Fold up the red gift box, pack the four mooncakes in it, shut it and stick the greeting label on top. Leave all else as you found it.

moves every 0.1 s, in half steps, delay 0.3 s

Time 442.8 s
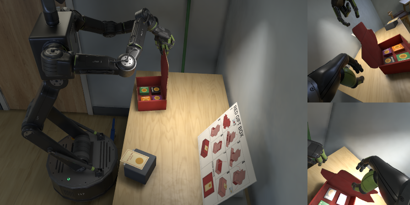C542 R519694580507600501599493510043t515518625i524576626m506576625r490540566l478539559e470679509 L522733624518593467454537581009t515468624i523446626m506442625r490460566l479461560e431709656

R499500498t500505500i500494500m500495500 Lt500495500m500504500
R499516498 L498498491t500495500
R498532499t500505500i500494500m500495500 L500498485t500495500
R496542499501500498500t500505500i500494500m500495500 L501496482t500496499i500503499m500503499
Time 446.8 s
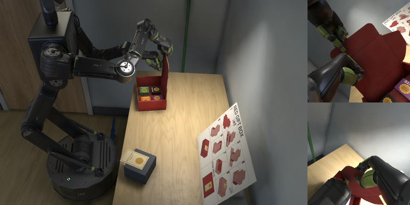C542 R521708580506600502599494510000t516541623i528553625m505553624r490542556l478542551e469687509 L513733584556582489419557515000t515459623i524452625m505453624r490459559l479459554e407742626

L466500555506544516500i501497501
L479498561508550517500
L495498563510548517500e523412596
L505496557508540515500i500498500e524434555
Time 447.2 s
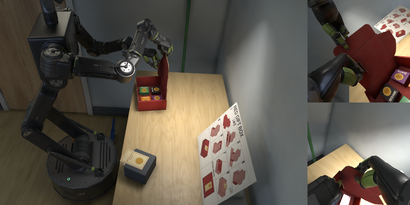C542 R521708581506600502599494510000t516541623i528552625m505553624r490542556l478542551e469687509 L508733591548586481421551533000t515460623i524452625m505450625r490459560l479459554e407737642

L505494543507532512500m500501500
L502494523504518507500i500499500
hold
L500498500500502500500
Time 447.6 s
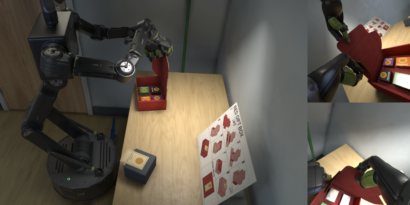C542 R521708581506600502599494510000t516541623i528552625m505553624r490542556l478542551e469687509 L506733603530592475431540560000t515459622i524451625m505450625r490459560l479459554e411720662

hold
Lm501501500
hold
Lm501501499
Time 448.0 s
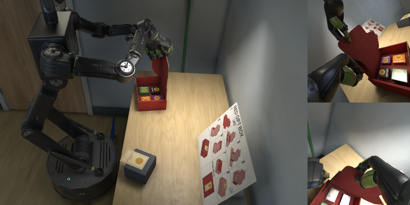C542 R521708581506600502599494510000t516541623i528552625m505553624r490542556l478542551e469687509 L506733605527593474434538565000t515460623i523452625m506451625r490459560l479459554e413716664

L500500500m500501499
L500502500
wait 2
L501498498
hold
R494518498t501515494i495492497m500493497 L493494502499498498500t501500500i501494502m500498500r500500501l500500501
